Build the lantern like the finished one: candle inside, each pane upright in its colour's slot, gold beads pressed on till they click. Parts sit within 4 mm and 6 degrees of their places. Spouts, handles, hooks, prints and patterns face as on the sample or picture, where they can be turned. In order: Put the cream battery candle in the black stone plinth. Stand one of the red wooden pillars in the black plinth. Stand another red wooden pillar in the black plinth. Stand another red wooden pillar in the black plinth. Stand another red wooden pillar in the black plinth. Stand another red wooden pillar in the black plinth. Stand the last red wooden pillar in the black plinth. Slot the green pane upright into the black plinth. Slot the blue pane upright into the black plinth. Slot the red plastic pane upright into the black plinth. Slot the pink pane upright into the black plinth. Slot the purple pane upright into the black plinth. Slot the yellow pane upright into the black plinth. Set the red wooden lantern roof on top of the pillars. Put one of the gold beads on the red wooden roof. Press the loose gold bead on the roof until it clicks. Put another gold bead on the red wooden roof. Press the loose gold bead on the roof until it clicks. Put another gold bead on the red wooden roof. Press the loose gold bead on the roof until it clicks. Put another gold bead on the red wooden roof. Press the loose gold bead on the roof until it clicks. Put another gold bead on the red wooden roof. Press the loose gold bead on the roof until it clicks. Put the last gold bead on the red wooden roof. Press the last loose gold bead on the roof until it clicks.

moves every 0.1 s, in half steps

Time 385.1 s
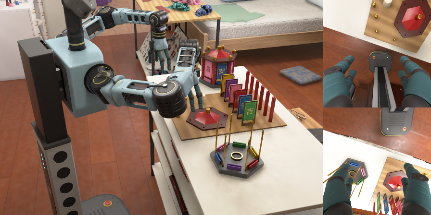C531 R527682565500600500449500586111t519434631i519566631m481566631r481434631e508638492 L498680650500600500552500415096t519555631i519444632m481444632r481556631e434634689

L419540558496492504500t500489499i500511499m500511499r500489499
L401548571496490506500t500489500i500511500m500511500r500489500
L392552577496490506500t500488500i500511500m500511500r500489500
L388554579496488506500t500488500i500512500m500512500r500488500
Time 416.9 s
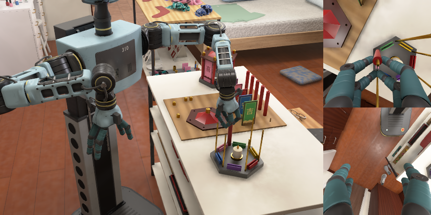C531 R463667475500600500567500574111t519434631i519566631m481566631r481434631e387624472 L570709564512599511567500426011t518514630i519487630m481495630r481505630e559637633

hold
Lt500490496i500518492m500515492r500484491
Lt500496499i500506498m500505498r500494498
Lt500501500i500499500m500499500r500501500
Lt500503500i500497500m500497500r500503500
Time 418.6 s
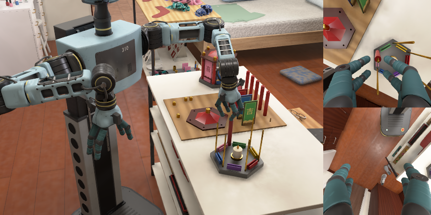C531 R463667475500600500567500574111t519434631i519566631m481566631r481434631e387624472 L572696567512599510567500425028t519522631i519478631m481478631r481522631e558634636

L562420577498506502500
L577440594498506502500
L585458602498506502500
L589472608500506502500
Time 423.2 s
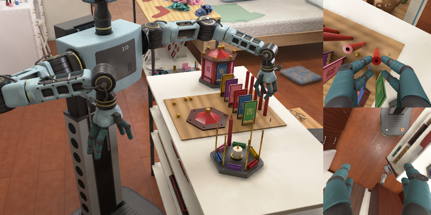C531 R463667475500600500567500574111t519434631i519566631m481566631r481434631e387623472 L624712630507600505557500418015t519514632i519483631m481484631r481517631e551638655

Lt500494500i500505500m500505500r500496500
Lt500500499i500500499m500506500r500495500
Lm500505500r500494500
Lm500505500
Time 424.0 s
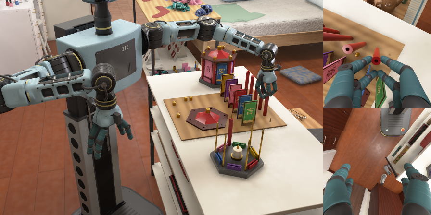C531 R463667475500600500567500574111t519434631i519566631m481566631r481434631e387623472 L624712630507600505557500418014t519514631i519483631m481494632r481507632e551638655

Lt500489496i500518493m500516491r500484491
Lt500484493i500524489m500523486r500478486
hold
Li500523489
L496494500
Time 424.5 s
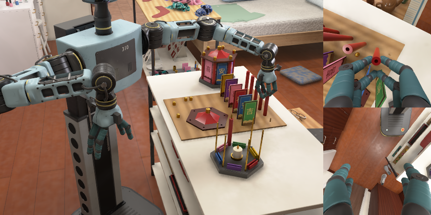C531 R463667475500600500567500574111t519434631i519566631m481566631r481434631e387623472 L624712630507600505557500418011t519512630i519485630m481495631r481505630e551638655

L496474500
L496448500
L498414500
L496386498
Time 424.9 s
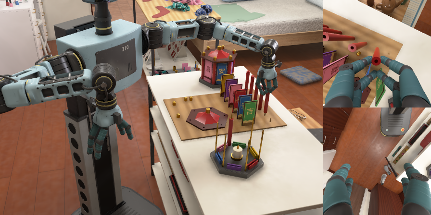C531 R463667475500600500567500574111t519434631i519566631m481566631r481434631e387623472 L624705630507600505557500418011t519512630i519485630m481495631r481505630e550637657

L494368496
Re500500500 L485364489500498500500e496468506
L469370469
L449386446500496500500
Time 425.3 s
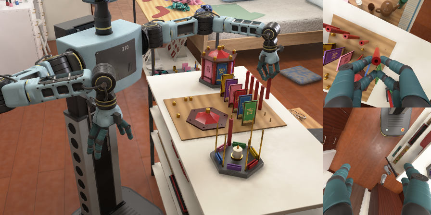C531 R463667475500600500567500574111t519434631i519566631m481566631r481434631e387623472 L623688629508600505557499418011t519512630i519485630m481495631r481505630e549633659

L430408425500494502500
L416430410500494502500
L407450400500494502500
L403466396
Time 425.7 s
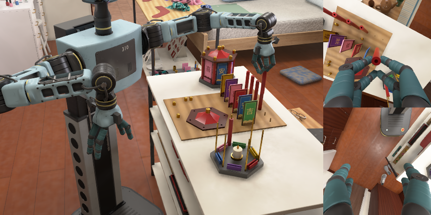C531 R463667475500600500567500574111t519434631i519566631m481566631r481434631e387623472 L611672615508600505560499420011t519512630i519485630m481495631r481505630e548631660

L401476393500496502500
L401482393500496502500
L399484391500494502500
L401484391
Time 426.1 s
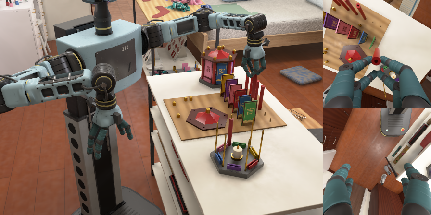C531 R463667475500600500567500574111t519434631i519566631m481566631r481434631e387623472 L597669598508600506562500421011t519512630i519485630m481495631r481505630e550630657

L399484391498494502500e524478449
L399484391
L399484391498494502500
L399486393
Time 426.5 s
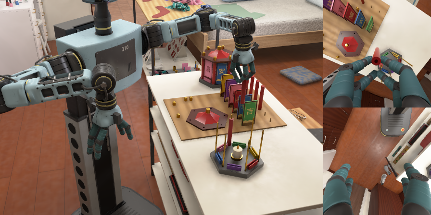C531 R463667475500600500567500574111t519434631i519566631m481566631r481434631e387623472 L583667583508600506564499423011t519512630i519485630m481495631r481505630e554627649

L399486393500494502500
L399488393
L401490393498494502500
L405492396
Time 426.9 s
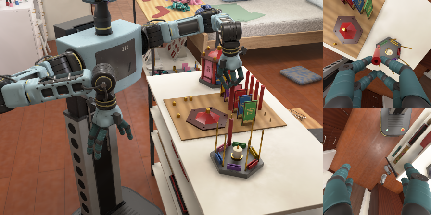C531 R463667475500600500567500574111t519434631i519566631m481566631r481434631e387623472 L568664566507600507566500425011t519512630i519485630m481495631r481505630e557623635

L416498410e506480412
L430504427
L452510452
L471514471
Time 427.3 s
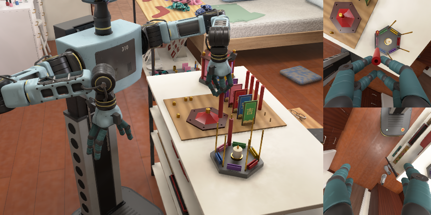C531 R463667475500600500567500574111t519434631i519566631m481566631r481434631e387623472 L555664551507600506567500426011t519512630i519485630m481495631r481505630e558621623

L485514487
L494512496
hold
hold
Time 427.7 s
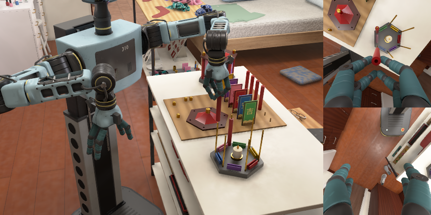C531 R463667475500600500567500574111t519434631i519566631m481566631r481434631e387623472 L553666549507600506567500426011t519512630i519485630m481495631r481505630e558621621

L498500502
hold
hold
hold
hold
L500500504
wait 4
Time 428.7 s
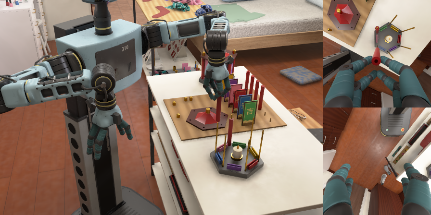C531 R463667475500600500567500574111t519434631i519566631m481566631r481434631e387623472 L553667549507600505567500426011t519512630i519485630m481495631r481505630e558621622

L500500504
L500502506
L498504506
L498504506
L498506504
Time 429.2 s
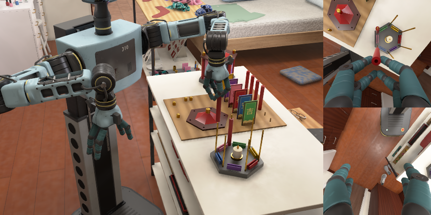C531 R463667475500600500567500574111t519434631i519566631m481566631r481434631e387623472 L553667550507600505567500426011t519512630i519485630m481495631r481505630e558622622

L498510502
L498512502
L500512502
L500512502
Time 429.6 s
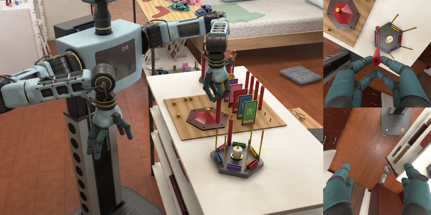C531 R463667475500600500567500574111t519434631i519566631m481566631r481434631e387623472 L553669550506600505567500426011t519512630i519485630m481495631r481505630e558622622

L500512502
hold
hold
hold
hold
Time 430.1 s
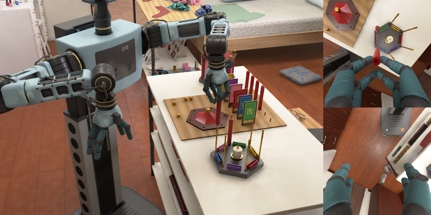C531 R463667475500600500567500574111t519434631i519566631m481566631r481434631e387623472 L554671550507600506567500426011t519512630i519485630m481495631r481505630e558623622

L498520502
L498542502
L500572502
L500594502
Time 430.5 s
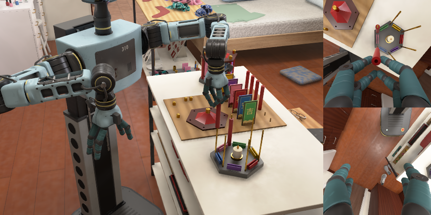C531 R463667475500600500567500574111t519434631i519566631m481566631r481434631e387623472 L553676549507600506567500426011t519512630i519485630m481495631r481505630e559625622

L500612500
L500620500
L500616500e502538490
L498606502
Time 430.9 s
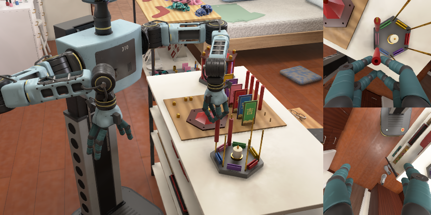C531 R463667475500600500567500574111t519434631i519566631m481566631r481434631e387623472 L554694549506600506567500426011t519512630i519485630m481495631r481505630e559632622

L498584502
L498562502
L500542502
L500526502
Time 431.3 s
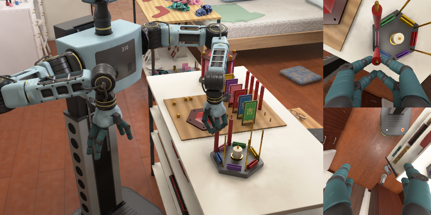C531 R463667475500600500567500574111t519434631i519566631m481566631r481434631e387623472 L554706549506600506567500426011t519512630i519485630m481495631r481505630e559636620

L500514502
hold
hold
hold
Lt500489495i500518492m500517490r500484491
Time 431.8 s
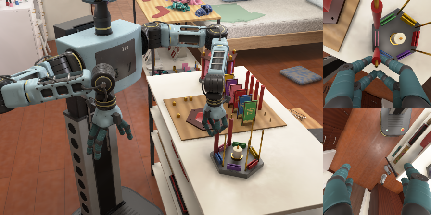C531 R463667475500600500567500574111t519434631i519566631m481566631r481434631e387623472 L554708549507600506567500426011t519512630i519485630m481495631r481505630e559637620

Lt500496499i500506498m500506498r500494498
Lt500501500i500499500m500499500r500501500
Lt500503500i500497500m500497500r500503500
Lt500505500i500495500m500495500r500505500
Lt500511500i500490500m500485500r500513500
Lt500508500i500492500r500513500
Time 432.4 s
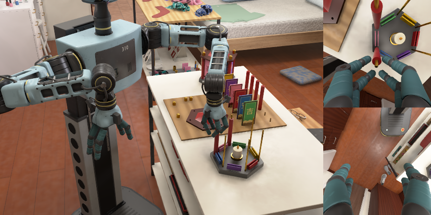C531 R463667475500600500567500574111t519434631i519566631m481566631r481434631e387623472 L554708549507600506567500426026t519520631i519478631m481486631r481514631e559637620

Lt500504500i500498500
Li500502500
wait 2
Lt500500501r500501500
L498494502
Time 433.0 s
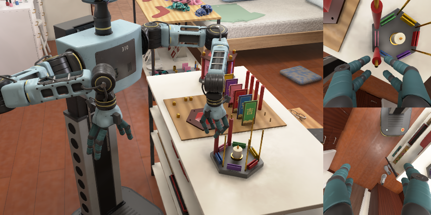C531 R463667475500600500567500574111t519434631i519566631m481566631r481434631e387623472 L554708549507600506567500426028t519522631i519478631m481478631r481522631e559637620

L498474502
L500450506
L513428523
L530418547500502500500
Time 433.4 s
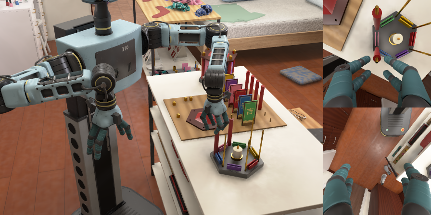C531 R463667475500600500567500574111t519434631i519566631m481566631r481434631e387623472 L554702550507600505567499426028t519522631i519478631m481478631r481522631e559634622

L552430576500504502500
L569450597498506502500
L579474612
L584490618498504502500
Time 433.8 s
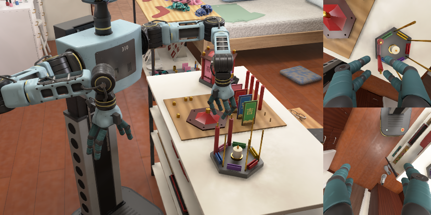C531 R463667475500600500567500574111t519434631i519566631m481566631r481434631e387623472 L564693563506600504565499424028t519522631i519478631m481478631r481522631e558632637

L584502620500504502500
L584506620500506502500
L584508620500506502500
L584510620500506502500
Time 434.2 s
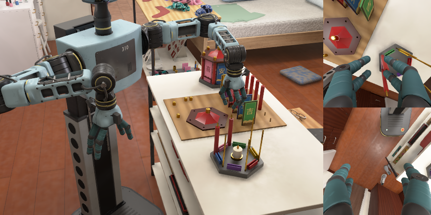C531 R463667475500600500567500574111t519434631i519566631m481566631r481434631e387623472 L577693581504600503563500423028t519522631i519478631m481478631r481522631e552634653

L584510620498504502500
L584510618498504502500
L584508618498504502500
L582508618500504502500
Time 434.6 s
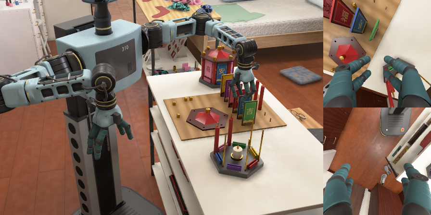C531 R463667475500600500567500574111t519434631i519566631m481566631r481434631e387623472 L591695600502600501561500421028t519522631i519478631m481478631r481522631e546635663

L582508620500504500500
L582508618500506500500
L584510618498506500500
L584510618
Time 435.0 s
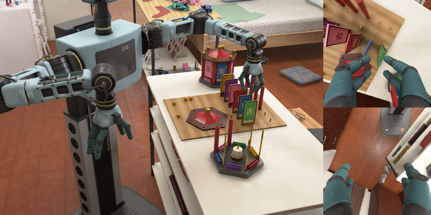C531 R463667475500600500567500574111t519434631i519566631m481566631r481434631e387623472 L604697619501600501559500419028t519522631i519478631m481478631r481522631e544635666

L584512616500504500500
L577516612500504500500
L567520597
L554522576
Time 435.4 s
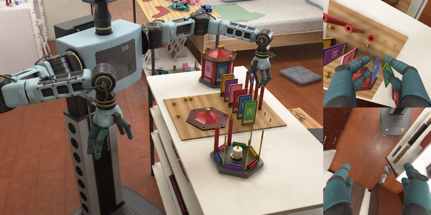C531 R463667475500600500567500574111t519434631i519566631m481566631r481434631e387623472 L617699637500600499557500418028t519522631i519478631m481478631r481522631e545636664

Re502502500 L534522550e519498473
L521520527
L509514512
L502510504
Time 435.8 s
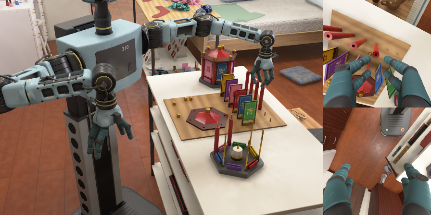C531 R463667475500600500567500574111t519434631i519566631m481566631r481434631e387623472 L622703643500600500557500418028t519522631i519478631m481478631r481522631e548636661

hold
L498502500500500500500
hold
L498498500
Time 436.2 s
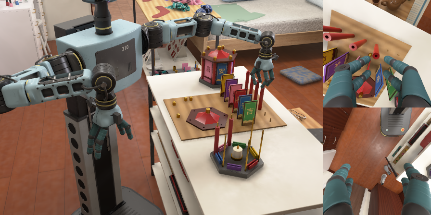C531 R463667475500600500567500574111t519434631i519566631m481566631r481434631e387623472 L622704644500600500557500418028t519522631i519478631m481478631r481522631e548636661

hold
hold
L496514502
L494530506
L494538506
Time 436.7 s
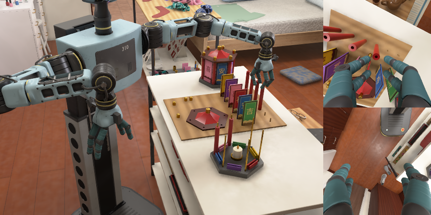C531 R463667475500600500567500574111t519434631i519566631m481566631r481434631e387623472 L622705644500600500557500418028t519522631i519478631m481478631r481522631e548636660

L496534504
L496524502
L498516500
hold
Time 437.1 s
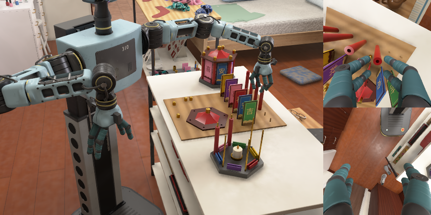C531 R463667475500600500567500574111t519434631i519566631m481566631r481434631e387623472 L622710645500600500557500418028t519522631i519478631m481478631r481522631e548637660

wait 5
L496498500
L496498498
hold
hold
hold
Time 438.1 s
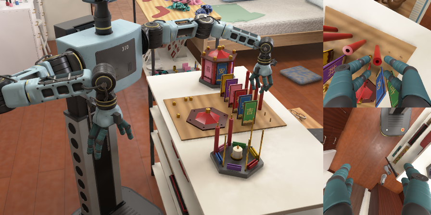C531 R463667475500600500567500574111t519434631i519566631m481566631r481434631e387623472 L621711644500600500557500418028t519522631i519478631m481478631r481522631e548637660

L496498498t500494500i500504500m500505500r500496500
L494500498
Lt500494500i500504500m500505500r500496500
Lt500494500i500504500m500505500r500496500
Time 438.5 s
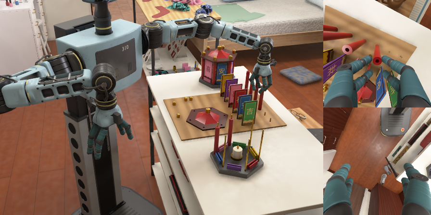C531 R463667475500600500567500574111t519434631i519566631m481566631r481434631e387623472 L621711644500600500557500418018t519516631i519482631m481483631r481518631e548637660

Lt500494500i500504500m500505500r500496500
Lt500494500i500504500m500505500r500496500
Lt500499499i500499500m500505500r500496500
Lm500505500r500496500
